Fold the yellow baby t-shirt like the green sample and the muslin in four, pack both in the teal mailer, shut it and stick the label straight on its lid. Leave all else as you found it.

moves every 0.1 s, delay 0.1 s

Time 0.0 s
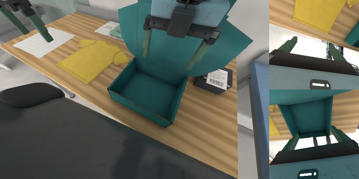C558 R523543300499600500592500460110e588501259 L417543332500600501592500460110e369500272 E524558

hold
E497490
E491465
E483432
E476403
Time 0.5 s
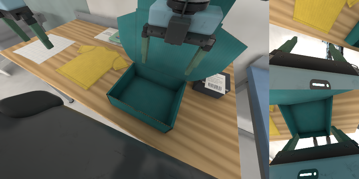C551 R521545299499600500593501463110e587503260 L414545327500600501593500463110e368503266 E522551

E473390
E475396
E481422
hold
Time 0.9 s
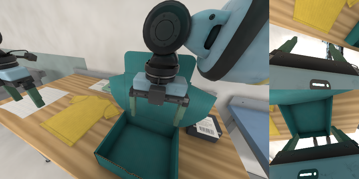C526 R513555296499600500596501473110e583513265 L404555312500600501596500473110e364512247 E516526

hold
hold
hold
hold
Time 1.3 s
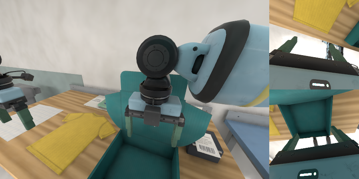C522 R512556296499600500597501475110e582515266 L402556310500600501597500475110e364514244 E515522

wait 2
E506501
E527508
E559517
E592528
E619536
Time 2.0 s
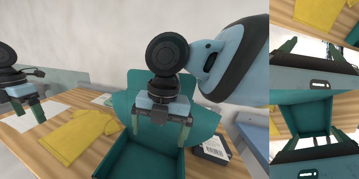C525 R522555294499600500592501461110e587514254 L415555324500600501592500461110e368513264 E523524

E632540
E631539
E614534
E585526
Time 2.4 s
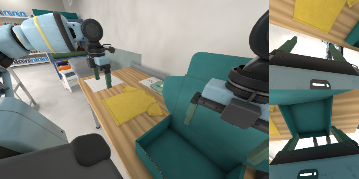C534 R555551274499600500558501419110e589510206 L480551356501600500558500419110e408509330 E555534

hold
hold
hold
hold
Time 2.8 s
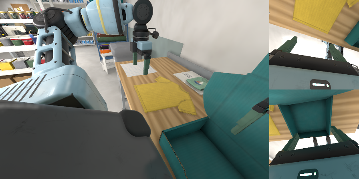C538 R564550262499600500538501408110e583508188 L509550358501600500539500408110e434507349 E568538

hold
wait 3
B500502499
B499504498
B499507497
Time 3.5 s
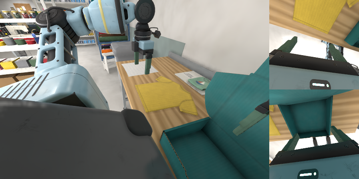C538 R565550262499600500538501407110e582508187 L510550358501600500538500408110e434507349 E568538

B499510495
B498513494
B498516493
B497518491
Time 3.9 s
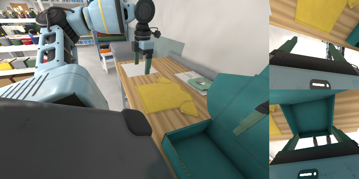C538 R565550262499600500538501407110e582508187 L510550358501600500538500408110e434507349 E568538

B497520490
B497522489
B497525488
B496527487
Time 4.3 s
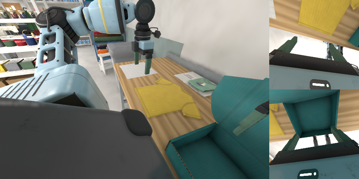C538 R565550262499600500538501407110e582508187 L510550358501600500538500408110e434507349 E568538

B496529486
B496531485
B496533485
B496534484
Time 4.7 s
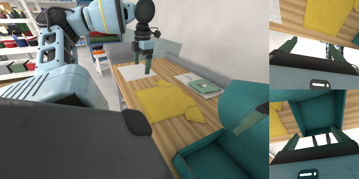C538 R565550262499600500538501407110e582508187 L510550358501600500538500408110e434507349 E568538

B495535483
B495536482
B495537482
B495539481
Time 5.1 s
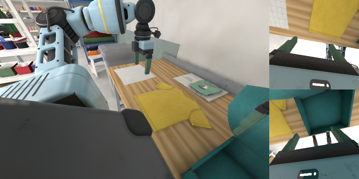C538 R565550262499600500538501407110e582508187 L510550358501600500538500408110e434507349 E568538

B495540481
B495540481
B495540481
B495540481
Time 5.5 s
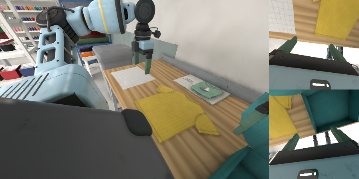C538 R565550262499600500538501407110e582508187 L510550358501600500538500408110e434507349 E568538

B495540481
B495539481
B495539481
B495538481
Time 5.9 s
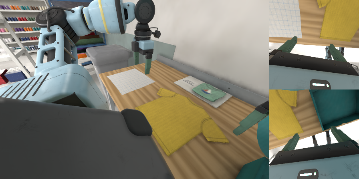C538 R565550262499600500538501407110e582508187 L510550358501600500538500408110e434507349 E568538

B495538482
B495537483
B495535483
B495533484
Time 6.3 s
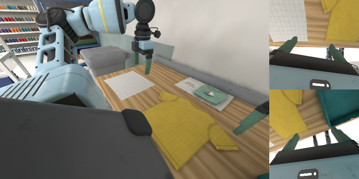C538 R565550262499600500538500407110e583508187 L510550358501600500538500408110e434507349 E568538

B496532485
B496531485
B496529486
B496526487
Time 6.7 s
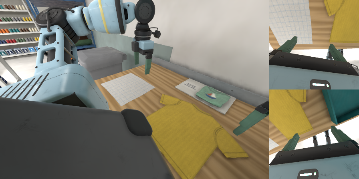C538 R565550262499600500538500407110e582508187 L510550358501600500538500408110e434507349 E568538

B497524488
B497522489
B497520491
B498517492
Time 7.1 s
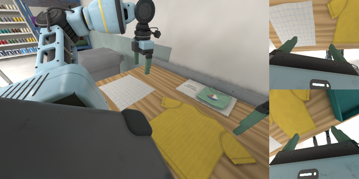C538 R565550262499600500538500407110e582508187 L510550358501600500538500408110e434507349 E568538

B498515493
B498512494
B499509495
B499507497
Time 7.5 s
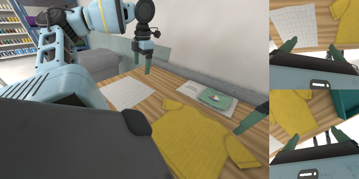C538 R565550262499600500538500407110e583508187 L510550358501600500538500408110e434507349 E568538

hold
hold
hold
hold
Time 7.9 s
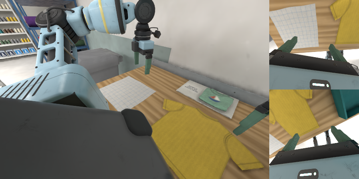C538 R565550262499600500538501407110e582508187 L510550358501600500538500408110e434507349 E568538

hold
hold
E496501
E478505
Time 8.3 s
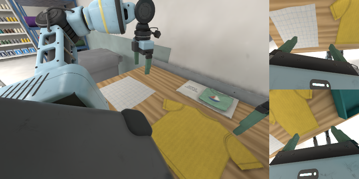C538 R564550262499600500538501408110e583508188 L509550358501600500538500408110e434507349 E568538

E447513
E413522
E386529
E373532
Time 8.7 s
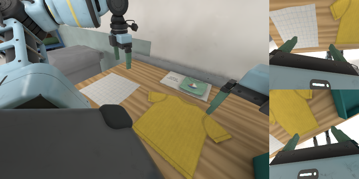C543 R551548280499600500564501423110e591507214 L470548355501600501564500423110e400506323 E550542

E376531
E396526
E429517
hold
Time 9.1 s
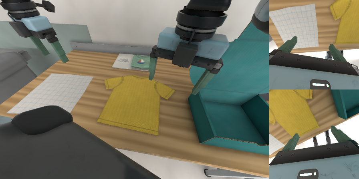C549 R522545298499600500592501461110e587504258 L415545328500600501592500461110e368503268 E523549

hold
hold
hold
hold
hold
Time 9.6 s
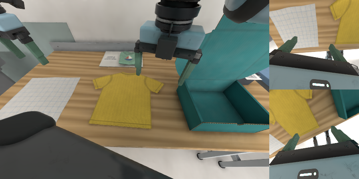C550 R518545299499600500594501466110e586504263 L410545323500600501594500466110e366503261 E520550

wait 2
L499501501500500499500
L498503502501501498500
L497506503501501497500
L496509504501501497500
L496511506502502496500
